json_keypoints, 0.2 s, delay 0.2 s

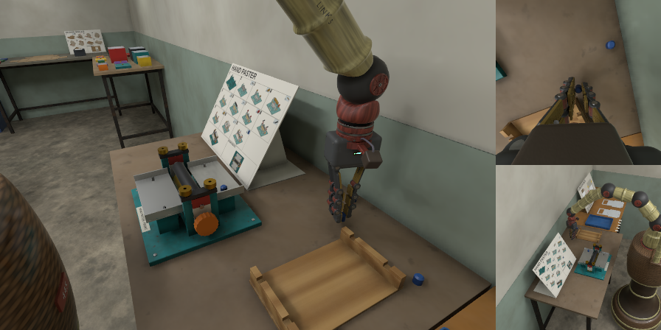R 744 -1 46, 1 0 -100, 97 -25 1, 14. Base. Camera 388 -384 433, 30 82 -49, 93 -36 -3
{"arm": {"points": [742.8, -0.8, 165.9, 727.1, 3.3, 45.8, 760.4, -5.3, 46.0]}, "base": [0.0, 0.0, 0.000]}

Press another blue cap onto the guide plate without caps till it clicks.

{"arm": {"points": [677.6, 23.3, 227.6, 664.9, 26.2, 107.6, 691.5, 19.0, 107.7]}}
